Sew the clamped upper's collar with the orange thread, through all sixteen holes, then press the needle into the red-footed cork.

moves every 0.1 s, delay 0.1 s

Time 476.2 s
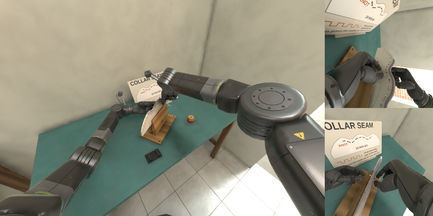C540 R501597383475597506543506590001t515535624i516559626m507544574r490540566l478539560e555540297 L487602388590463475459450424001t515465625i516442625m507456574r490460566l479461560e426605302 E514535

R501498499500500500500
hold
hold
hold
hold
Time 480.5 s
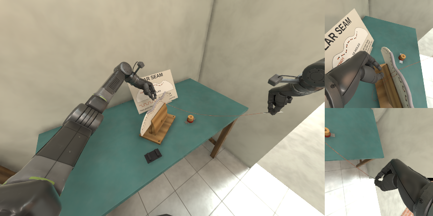C540 R617581342513598484518513597000t515539624i516552626m507544571r490541563l478539557e627538252 L486597394546576455458474413001t515465625i516442625m507456574r490460566l479461560e431570322 E514535

R553493479500496485500e510500475
R553492480500497485500e508501478
R553494480499497484500e507503479
R553492481499498483500e506502481 Le499497500
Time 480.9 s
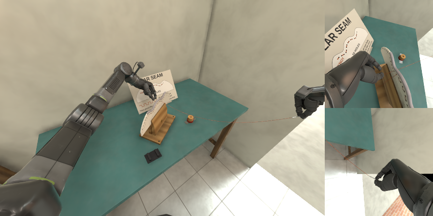C540 R640579335533594486515510598000t515539624i516552626m507544571r490541563l478539557e632539242 L486597395546576455458474413001t515465625i516442625m507456574r490460566l479461560e431570322 E514535

R552492481498498483500e505503483
R553491481497499482500e504503484
R552491480497499481500e503501486
R552490481496500481500e503502488
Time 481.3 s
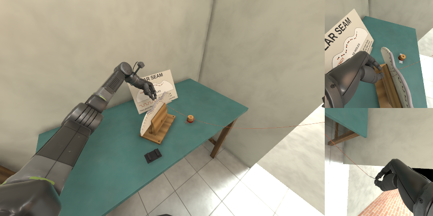C540 R662576327554583484515509598000t515539624i516552626m507544571r490541563l478539557e634540234 L486597395546576455458474413001t515465625i516442625m507456574r490460566l479461560e430569322 E514535

R551490480495501481500e502503490
R550489480494501481500
R549489479494502481500
R547487480493502481500
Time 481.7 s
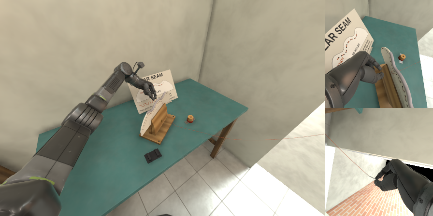C540 R684571319573565478518512598000t515539624i516552626m507544571r490541563l478539557e635541230 L486597395546576455458474413001t515465625i516442625m507456574r490460566l479461560e430569322 E514535

R546487479492503481500
R545486478492503481500
R545485476492503481500
R545483475492503481500e499501497
